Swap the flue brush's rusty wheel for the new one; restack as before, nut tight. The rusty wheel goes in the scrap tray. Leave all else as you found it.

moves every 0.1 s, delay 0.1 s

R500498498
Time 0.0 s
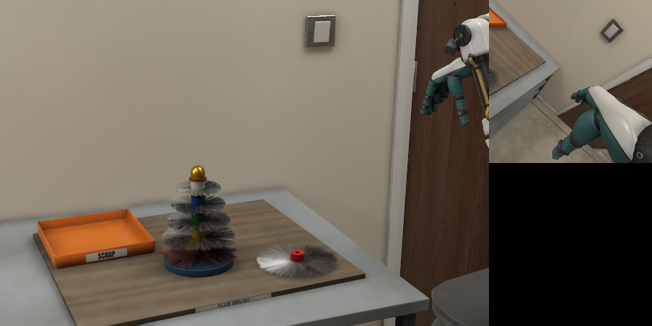C517 R615595665500600500448500585096t515488623i521606624m504606625r487607622l472604602e640610600

B501501504
B505505513
R498498499 B510511525
B514517537
B518521548
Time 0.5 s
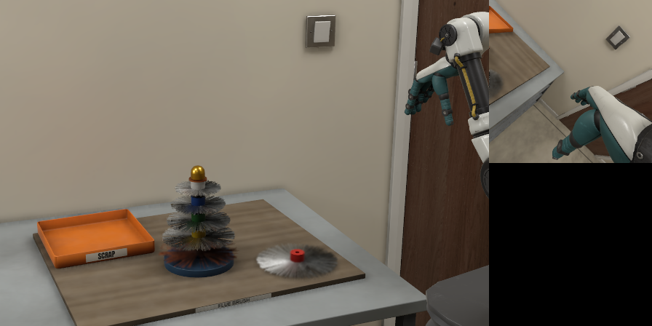C517 R602595665499600500443500583096t515488623i521606624m504606625r487607622l472604602e632610601

B522525558
B524529566
B526531571
B526532573
B527533574
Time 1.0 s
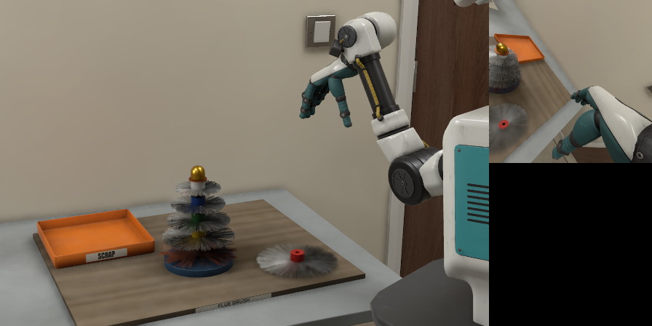C517 R542595656500600500425500567096t515488623i521606624m504606625r487607622l472604602e589610602

B527533574
B525531571
B523528564
B521524557
B517520547
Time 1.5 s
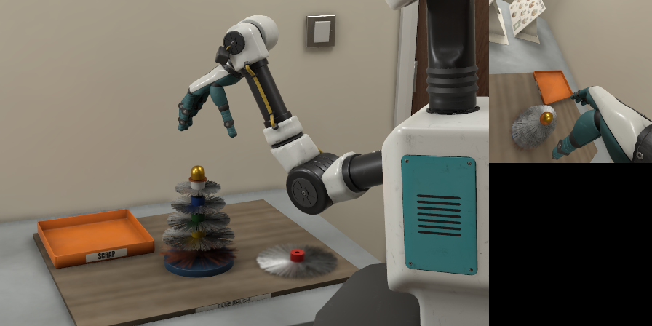C517 R480595630500600500410500544096t515488623i521606624m504606625r487607622l472604602e540610591

B513515536
B509510525
B504505512
hold
hold
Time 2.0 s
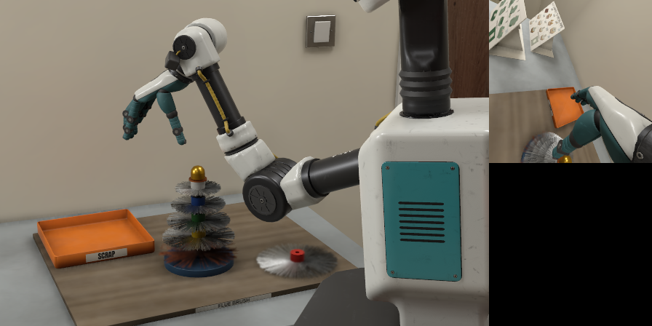C517 R460595617500600500406500535096t515488623i521606624m504606625r487607622l472604602e520610582

hold
hold
hold
hold
hold
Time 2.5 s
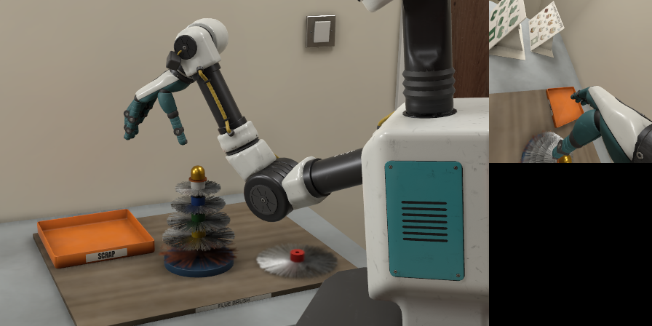C517 R460595617500600500406500535096t515488623i521606624m504606625r487607622l472604602e520610581

hold
hold
hold
hold
R501494498
R501487498e502489500
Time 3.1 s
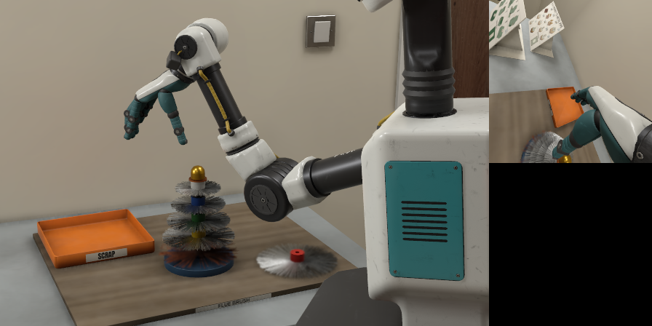C517 R460595617500600500406500535096t515488623i521606624m504606625r487607622l472604602e520610581

R501477498e503479499
R502470498e503471498
R502470498e503471498
R500473499e503473498
R499478499e504476498
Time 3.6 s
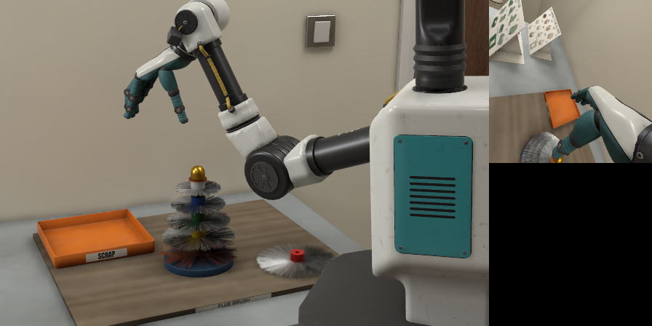C517 R461583617500600500406500535096t515488623i521606624m504606625r487607622l472604602e520600580

R500479499e505478498
R500478499e504477499
R500479499e504478499
R500485498e506482498
hold
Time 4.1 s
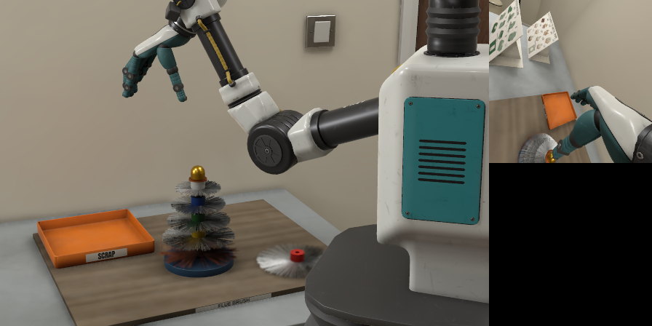C517 R460573617500600500406500535096t515488623i521606624m504606625r487607622l472604602e521587579

hold
hold
R500498499
hold
hold
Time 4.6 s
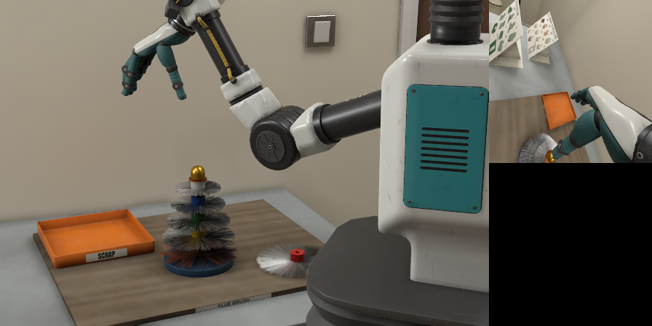C517 R460573617500600500406500535096t515488623i521606624m504606625r487607622l472604602e522585579

R502497499
R504501503500501500500
R508508509500503501500
R514516516500505501500
R521522521499506502500
R527526524499507502500
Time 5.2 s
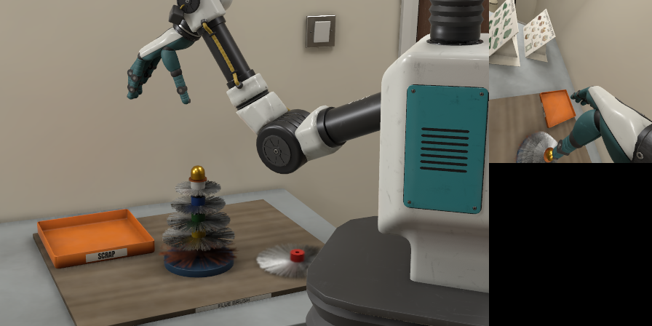C517 R463577621499600500408499539096t515488623i521606624m504606625r487607622l472604602e527588581

R532527524500507501500
R534527522501506501500
R534524518501505501500
R534522513501504500500
R531518508500503499500
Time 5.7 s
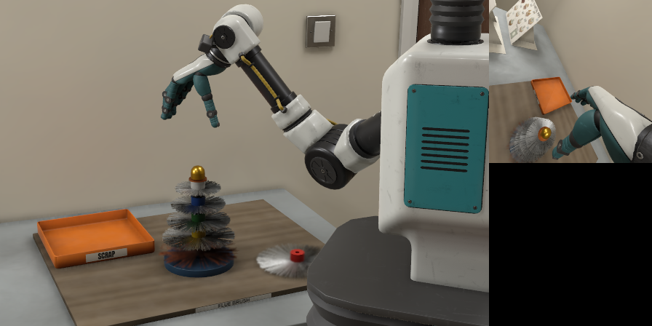C517 R478591633497600500412497548096t515488623i521606624m504606625r487607622l472604602e551598593

R527515503500502498500
R522511499500501498500
R517508497
R512505497500500499500
R506502498
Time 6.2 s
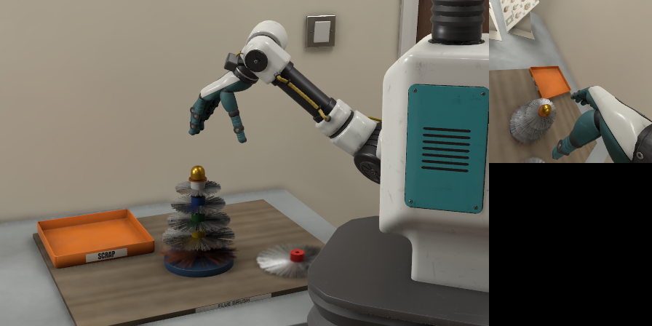C517 R491599635499600500414499551096t515488623i521606624m504606625r487607622l472604602e573598601

R502500498
hold
hold
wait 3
R501496498
hold
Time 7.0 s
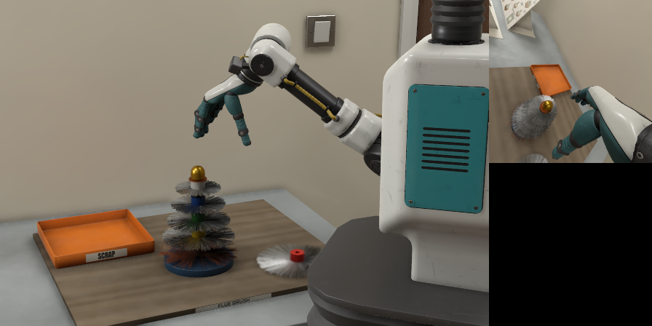C517 R493600635500600500414500551096t515488623i521606624m504606625r487607622l472604602e576597602

hold
R500497498
hold
hold
hold
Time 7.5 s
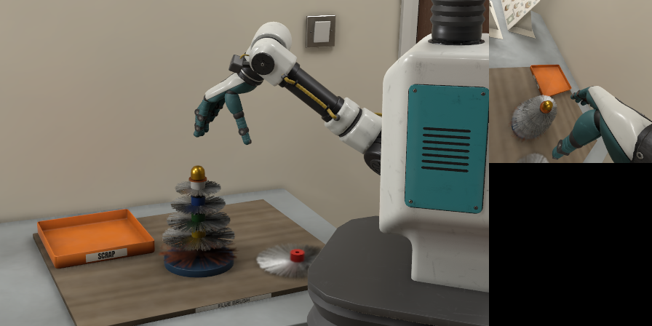C517 R493599634500600500414500551096t515488623i521606624m504606625r487607622l472604602e576597602

Rr500499500
Ri501500500m501500500r500480501l501492504
Ri502500500m502500500r501448487l503463506
Ri502500500r502438457l507439486
Rr502461448l506448460
Rr502488463l504476456
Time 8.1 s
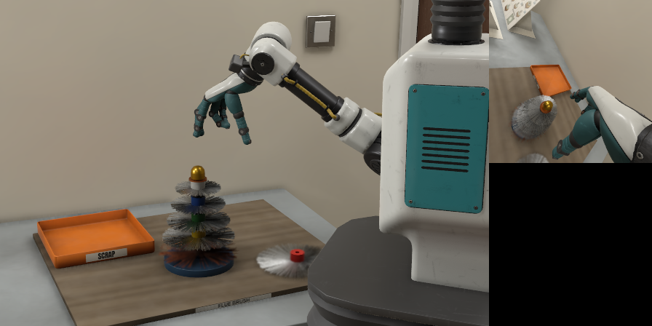C517 R493599634500600500414500551096t515488623i523605624m506606625r489543592l477550599e576597602

Rr501499488l500497472
Rr500500498l500500492
Rt500505501i500493501m500494500r500500497l500500496
R499499498500504500500t500512501i500485501m500488500
R497500498500508499500t500513501i501486501m500488500l500501498
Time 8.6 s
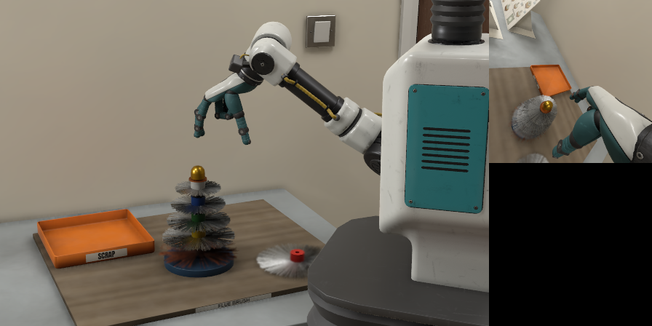C517 R493599634500600500414500552095t515491624i523600625m506603625r490540568l479538561e576597602

R495502497500513499500t500513500i501489500m500488500
R494503497500516500500t500512500i500489500m500488500
R494503497500518500500t500513500i500490500m500488500
R495502497500519500500t500512500i500489500m501488500
R495502496500519500500t500511500i500490500m501488500
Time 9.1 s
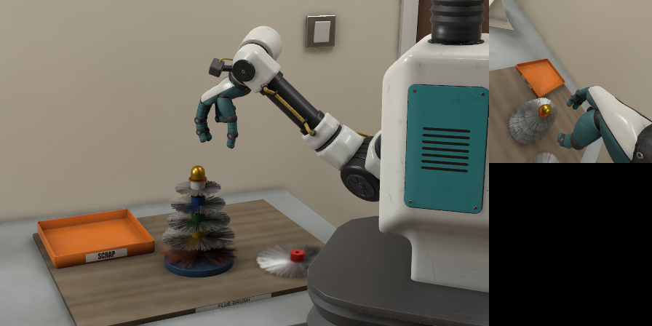C517 R490601634500600500430500571054t515512624i524580626m506582625r490540566l478539559e565604594

R495503496500519499500t500508500i500494500m500495500
R494502496501519499500t500502500i500496500m500495500
R494503496501519500500t500502500
R495503496501519500500t500505499i500495499m500496499r500500499
R495502497500519500500t500502500i500500499m500499500
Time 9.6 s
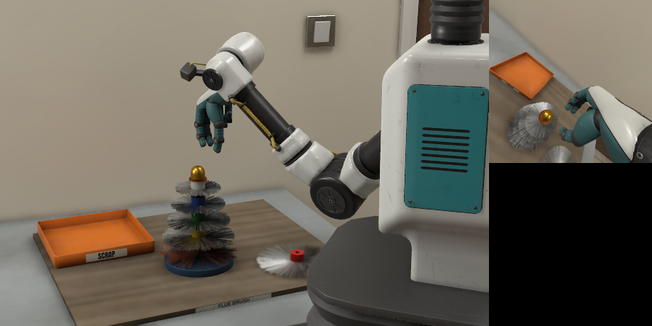C517 R487603632500600500458500591035t515521624i524571626m507572625r490540566l478539559e550609582

R494502497500518500500i500501500
R494502497500518500500
R495503496501519499500
R495502496501519499500
R494503496500519500500
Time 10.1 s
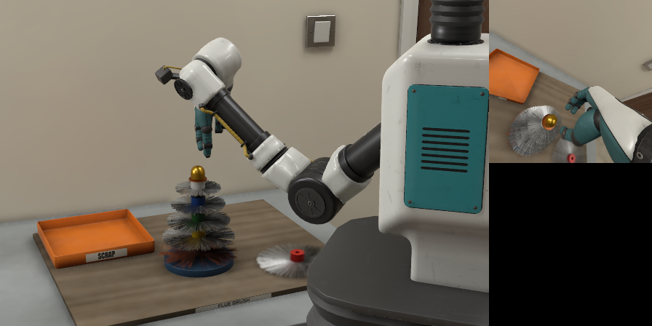C517 R484605631500600500489500599034t515523624i524571625m507571625r490540566l478539559e539608574

R494502497500519500500
R495503497500519500500
R495502497500518500500
R495502497500517500500
R496501497501515500500
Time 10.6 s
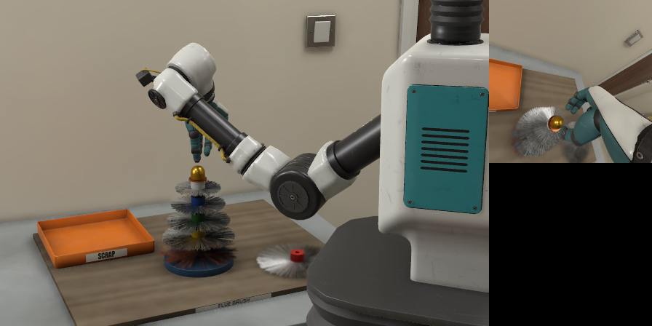C517 R481608630500600499522501598034t515523624i524571625m507571625r490540566l478539559e531604569

R497502497501511500500
R498501498500507500500
hold
R501498499500501500500
hold
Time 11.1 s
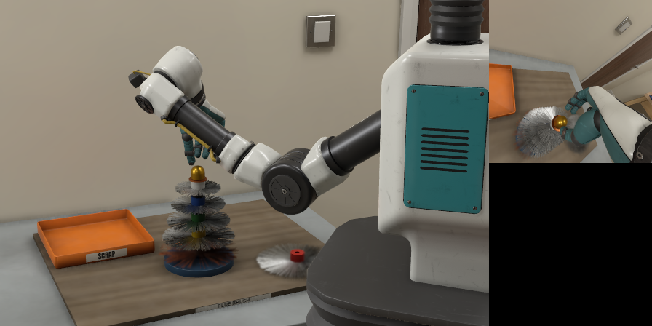C517 R480609630500600500536500593034t515523624i524571625m507571625r490540566l478539559e527602567

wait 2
R501508498500503500500
R502518497500506500500
R502521497500507500500
R501517498500505500500
R501508499
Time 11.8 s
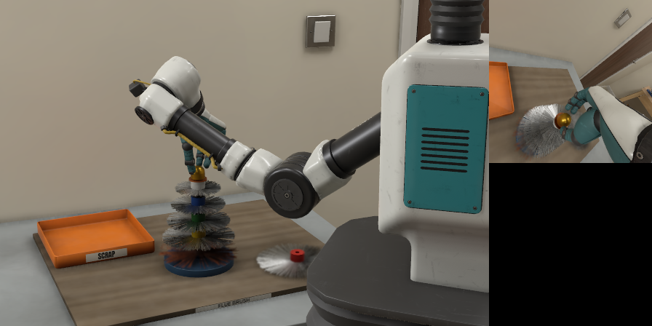C517 R480615630500600500542500591034t515523624i524571625m507571625r490540566l478539559e528603566

R501502499500501500500
hold
hold
R501498498500499500500t500505500i500495500m500495500
R501498498500497500500
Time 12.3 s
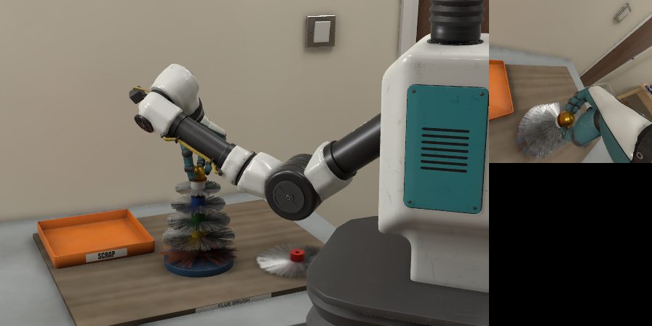C517 R480617630500600500544500590033t515523624i524571625m507571625r490540566l478539559e529604566

R501498499500496500500t500505500i500495500m500495500
R501498499501496500500t500501500i500499500m500499500
R501498499501496500500t501510497i499495498m500496498l501500499
R500498499500494501500t502523492i498489496m499490495r500500497l501500497
R500498499500484500500t503532487i498485495m499486494
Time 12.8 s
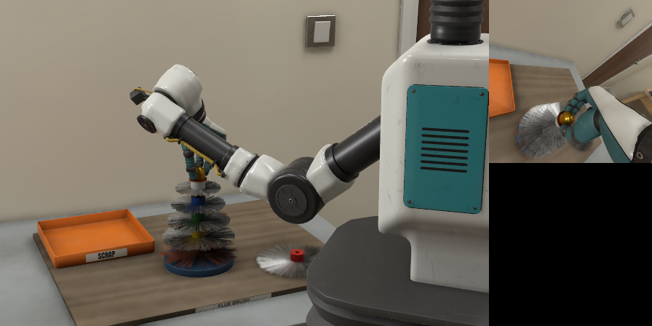C517 R480617629500600500538500593023t516527624i524565625m506565625r490540565l479539559e530605566

R501497499500473500500t503532487i498485495m499486494r500500497l501500497
R501497500500465500500t502532487i498484495m500486494r500500497l500500498
R500497500500463501500i498483494r500500497l500500498
R499497499501463501500t497530488i499483495m500490496r500500497l500500498
R498497499501463501500t493527490i499485496m500493497r500500497l500501498
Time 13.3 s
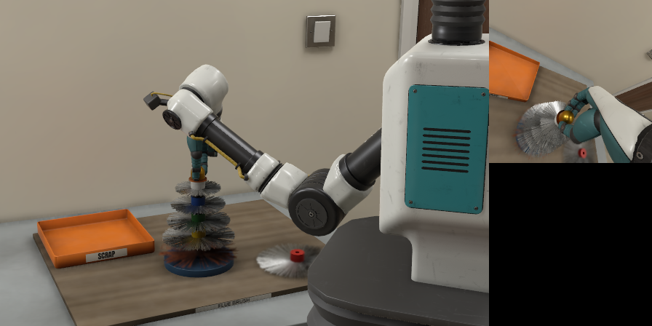C517 R481618630500600499489501599019t523529624i523566625m505561624r490540560l479539555e539611568

R498497498500463500500t490524491i499487496m500495497l500501498
R498497498500465500500t490521493i499489497m501495498r500501498l500501498
R499497499500477501500t494518494
R500497499500490501500t499517494i499491497r499501499l500501499
Rt501517495i499492498m500493497r499501499
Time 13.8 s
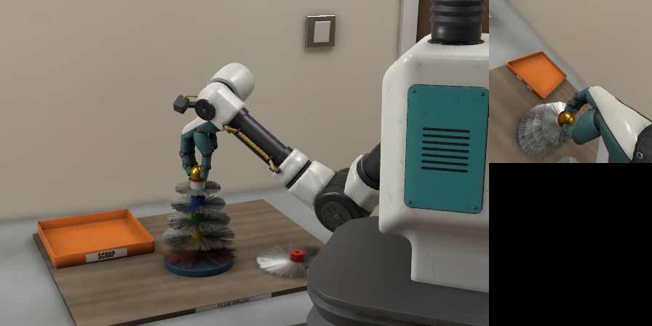C517 R480617630500600500442500581021t512528624i524564625m506565625r491540557l478541552e551614576

Rt501514497i499494499m500494498l500501499
Rt501512497i499495499m500495498r500502499
R501497499500489500500
R501498499500470500500
R501498499500455500500t502512497i499495498m500495498
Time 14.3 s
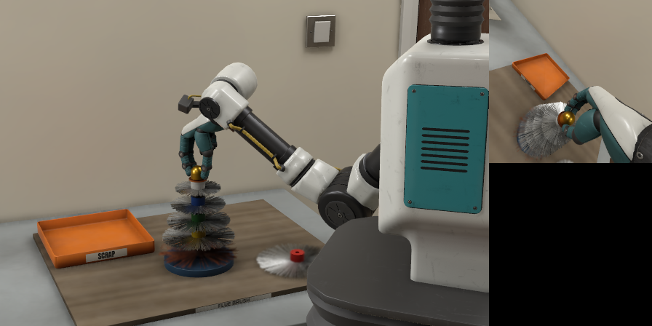C517 R480617630500600500433500575022t513528624i524565625m507565625r490542556l478542551e553614578

R501498499500449500500t502514496i499494498
R500498499500449500500t502517495i499492498m499493498
R500498498499448501500t502522493i498489497m499491497
R500498498499448501500t502523492i498488496m500490496
R500498498499448501500t502524492i498487496m500489496
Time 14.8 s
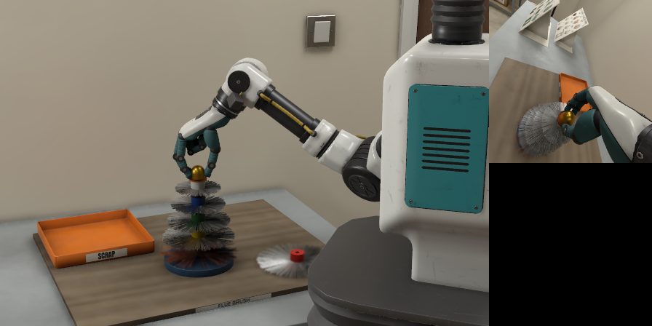C517 R480617630501600500400501497021t514529624i524565625m506564625r490543556l478542551e565604594

R500498498500448500500
R500498498500448500500t502523492
R501497497500458501500
R501497497499478501500t501515496i498492498m500494498
R501497498500493500500t502516496
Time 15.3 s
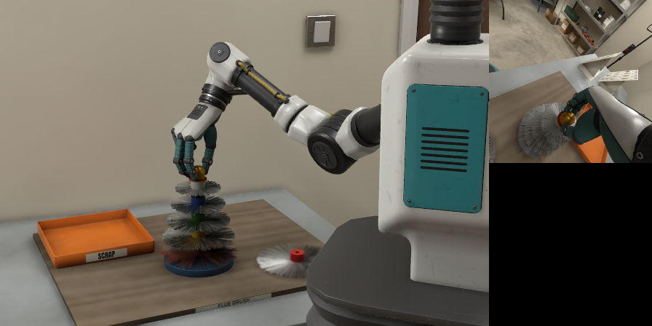C517 R480617630500600500433500426021t514528624i524564625m506563625r490543556l478542551e550592597

Rt502518495i499492498m500494498
Ri499491497
Rt502513496i499493498m500495498
R501498498500502500500t501504499i499498499m500498499
R501497498500506500500t500499500i500501500m500501500
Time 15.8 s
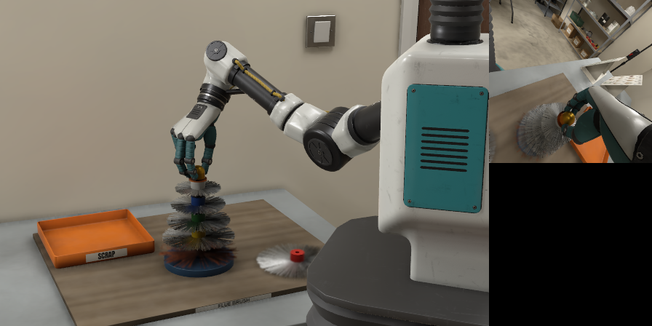C517 R480617630500600499435500424022t514527624i524564625m506564625r490543556l478542551e547591597

R501498498501523500500t500497500i500504500m500503500
R501498499501541500500t500496500i500505500m500505500
R502498498500552500500
R501498498500556500500r500499502l500499501
R500498498500557501500t501500500m500501500r500499504l500498504
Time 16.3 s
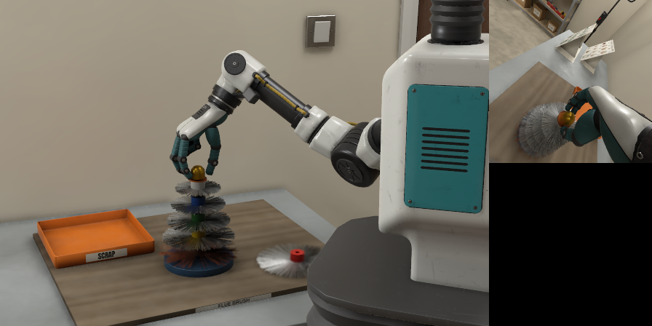C517 R481617630501600500404501472032t514523624i524570625m506569625r490543556l478542551e561598598

R499498498500558501500m500501500l501497504
R499498499500559500500r500499506l501499505
R500499499500559500500
R500499498500557500500r500499505l500500503
R500499498500557499500r500500502
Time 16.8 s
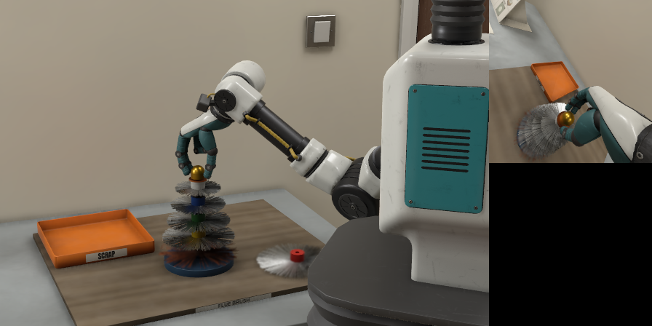C517 R480617630499600499425500566032t515523624i524570625m506570625r490541563l479539557e560612584

R501499498500558498500r500500502l500500502
R501498498500559498500
R500498498500559499500
R500498498500559499500
R500498498500543498500
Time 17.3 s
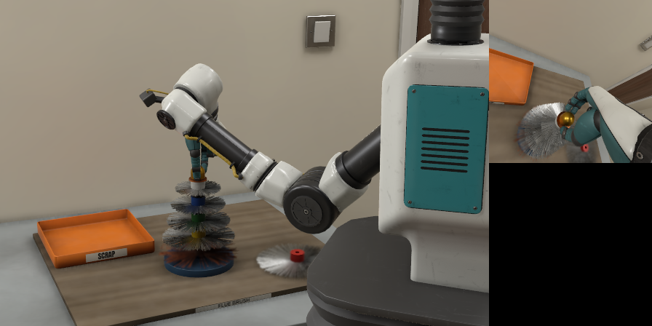C517 R480617630499600500516501599032t515523624i524570625m506570625r490540566l478539559e537610567

R500498498500522498500
R501498498500506499500
hold
hold
hold
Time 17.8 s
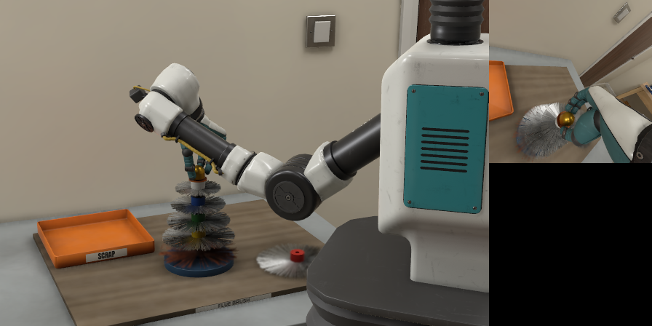C517 R480617630500600500544500590032t515523624i524570625m506570625r490540566l478539559e529604566

hold
R500499499
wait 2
R501498498500499500500t500502500i500498500m500498500
R501498498500497500500t500505500i500496500m500495500
R501498498500496500500i500496500
R501498499500496500500t500504500i500495500m500495500
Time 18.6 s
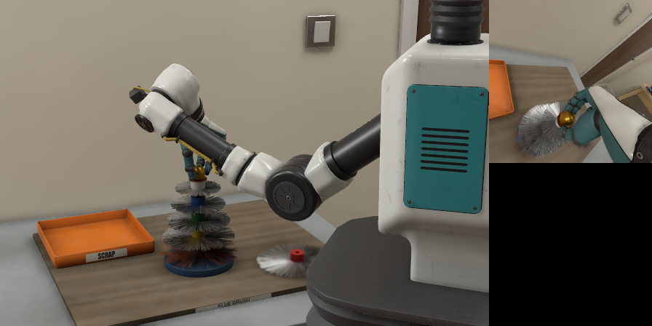C517 R480617629500600500542500591028t515525624i524568625m506568625r490540566l478539559e529604566

R500498499501496500500t500499500i500501500m500495500
R500498499501493501500t500504499i500498499m500499499
R500498498500476501500t501512497i499495499m500497498r500500498l501500498
R501498499500457500500t501516496i499493498m500495497r500500497
R501498499500445500500t501514497m500494498r500500497l501500497
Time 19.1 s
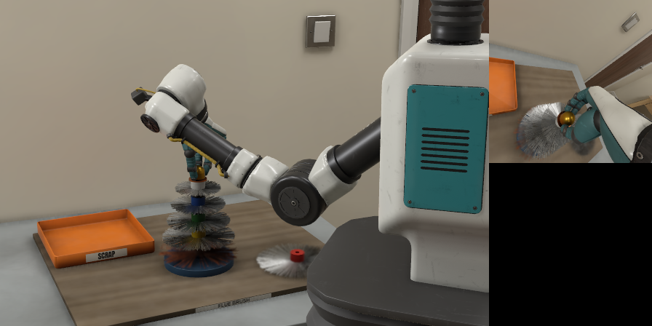C517 R480617630500600500527500596024t515527624i524566625m506565625r490540566l479539559e532607566

R501498499500443500500i499493498m500494498r500500497
R501498499500443500500t501515496m500493498r500500497l501500498
R500498499500442500500t501517495i499491498m500492497r500500497l500500498
R500498499500443501500t501519494i499490498m500491497r500500497l500500498
R500498498500444501500l500500498
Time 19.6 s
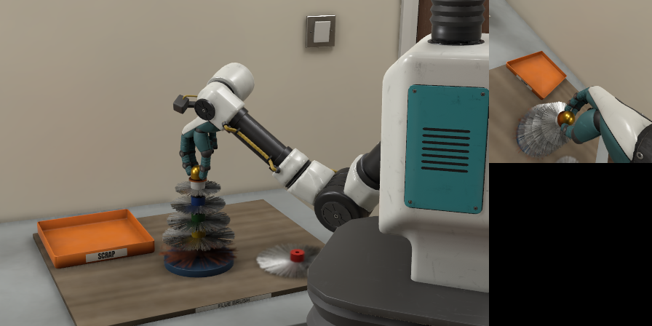C517 R480617630501600500435500576022t515528624i524566625m506564625r490540561l479539555e553614578

R500498498499445500500r500501497l500501498
R500498498499443500500i498491497l500501498
R500498498499443500500
R501498498499445501500r499501499l500501499
R501498499499446500500
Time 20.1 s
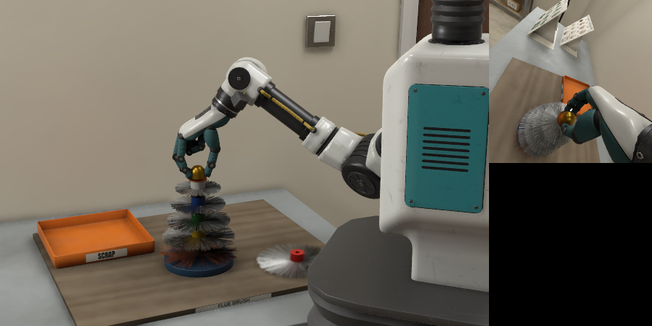C517 R480617630501600501401501488021t515529624i524565625m506564625r490541557l479540552e564602596

R500498499500446500500
R500498498500459500500r500501499
R501498497500480501500
hold
hold
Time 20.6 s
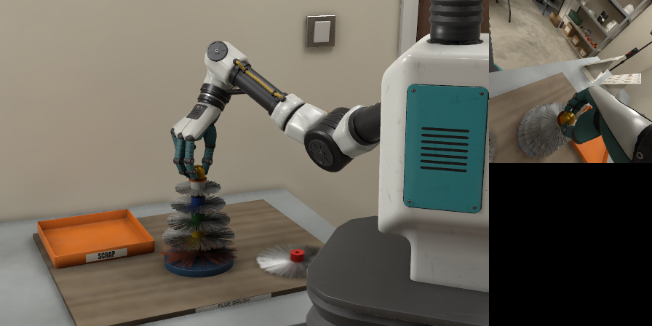C517 R480617630500600500434500425021t515528624i524565625m506564625r490542556l478541551e548591597

R501498498501502499500t501517495i499492498m500493497
R501497498501507499500t500508498i499496499m500497499
R501498498501523500500t500499500i500501500m500501500
R501498499501541500500t501498500i500503500m500502500
R501498499500552500500t501497500i500504500m500504500
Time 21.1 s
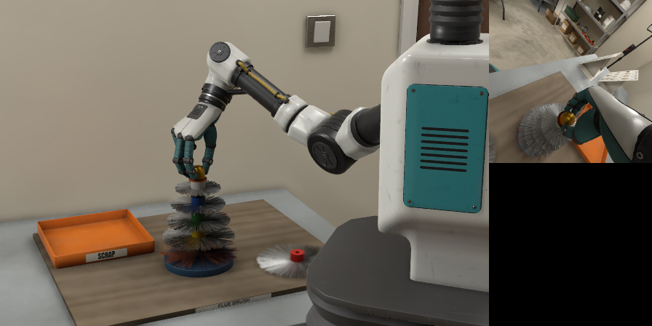C517 R480617630500600500426500433023t514527624i524566625m506565625r490542556l478541551e552593597

R501498498500556500500
R500498498500557501500i500501500
R499498498500558501500t500499500m500502500r500499502l500499502
R499498498500559501500m500501500r500498502
R500499498500559500500r500499506l500499503
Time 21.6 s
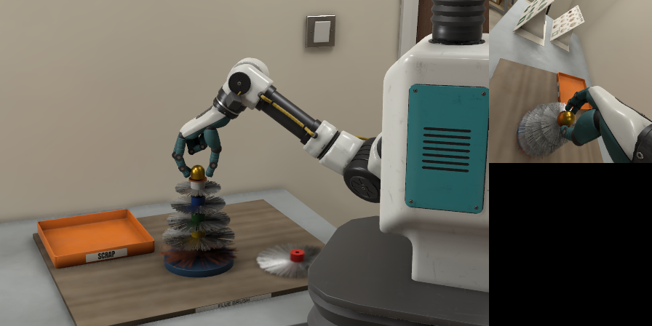C517 R480617630500600500402500521030t515524624i524569625m506569625r490542557l478541552e566606592

R500499498500557499500i500501500r500499505l500499503
R500498499500557499500r500500503
R501499498500558499500r500500502l501500502
R501499498500559499500r500500502
R500499498500560498500r500500502l501500502
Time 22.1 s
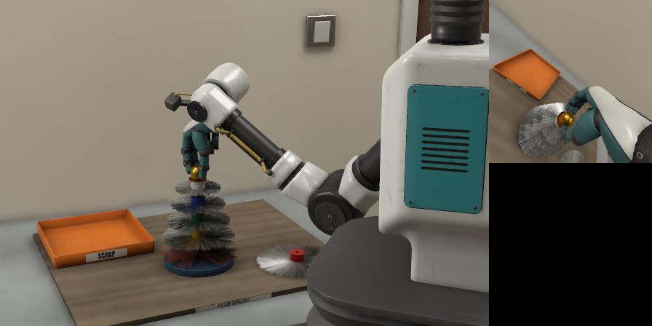C517 R480617630499600499465500594031t515524624i524570625m506570625r490540562l478540556e546614572

R500498498500559498500r500500502
R500497498500544499500r500500502l500500502
R501497498501521499500l500500502
R502498498500506499500
hold
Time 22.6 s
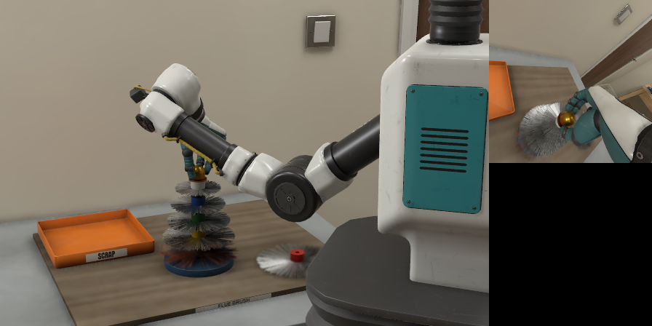C517 R480617630500600500543500590031t515524624i524570625m506570625r490540566l479539559e529604566

hold
R500498498500498500500t500505500i500496500m501495500
R499498499500497500500
R500499499500496500500i500496500m500495500
R501498499500496500500t500499500i500496500m500499500
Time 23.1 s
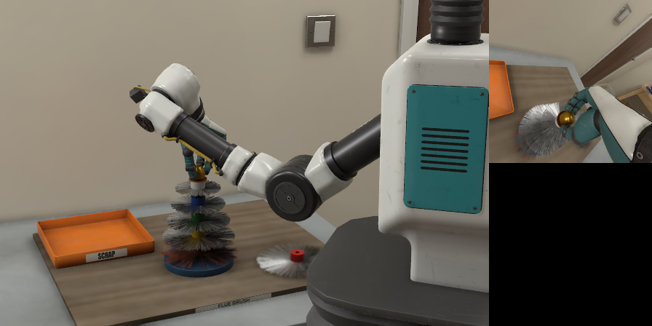C517 R480617629500600500542500591026t515526624i524567625m507566625r490540566l479539559e529604566

R501498499500496500500i500496500
R500498499500493500500t500505499i499499500m500497499
R500499498500476500500t501514497i499497499m500494498r500500498l500500498
R501498498500456500500t501517496i499495498m500493497r500500497
R501498499500445501500t501515496r500500497l501500497
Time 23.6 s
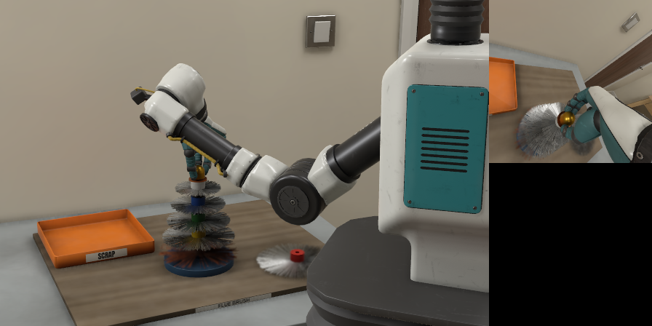C517 R480617630500600499527500596023t515527624i524565625m506565625r490540565l479539559e532607566

R501498499500443501500t501513496i499494498r500500497
R500498499501442501500t500514496i499493498m499493498r500500497l501501498
R500498499501442500500t500516495i499492498m499492497r500500497l500500498
R500498499500444500500t500518495r500500497l500500498
R500498498499444500500t500519494i499491498m500492497l500500498
